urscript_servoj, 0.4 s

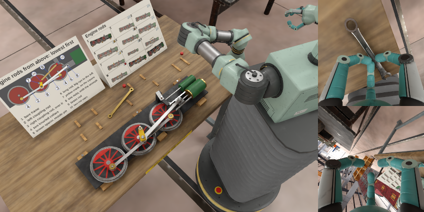R joints 64 88 -69 136 -136 44 105, 468 -313 211, 74 36 -57, -53 83 -16, 34, tips 0 -25 133, 22 13 133, -21 12 133. L joints 84 16 -108 113 -130 85 10, 389 5 9, 3 -6 -100, 40 -91 7, 7, tips 0 19 134, 6 -4 133, -6 -4 133. Torso joints 369. Base. Camera -348 685 1071, 51 -18 -84, -33 -94 0
servoj([1.1166, 1.5344, -1.2027, 2.3701, -2.3687, 0.7747, 1.8257]) # right
rq_move(195) # right
set_thumb([0.000, -0.025, 0.133]) # right
set_index([0.022, 0.013, 0.133]) # right
set_middle([-0.021, 0.012, 0.133]) # right
servoj([1.4665, 0.2741, -1.8811, 1.9733, -2.2765, 1.4825, 0.1696]) # left
rq_move(243) # left
set_thumb([0.000, 0.019, 0.134]) # left
set_index([0.006, -0.004, 0.133]) # left
set_middle([-0.006, -0.004, 0.133]) # left
set_torso([0.369])
set_base([0.000, 0.000, 0.0000])

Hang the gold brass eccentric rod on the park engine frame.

rq_move(194) # right
set_thumb([0.000, -0.024, 0.133]) # right
set_index([0.021, 0.013, 0.133]) # right
set_middle([-0.021, 0.013, 0.133]) # right
servoj([1.4490, 0.2715, -1.8912, 1.9579, -2.2905, 1.4706, 0.1690]) # left
rq_move(255) # left
set_thumb([0.000, 0.015, 0.131]) # left
set_index([0.001, -0.001, 0.129]) # left
set_middle([-0.002, -0.001, 0.129]) # left
set_base([0.000, 0.000, -0.0003])
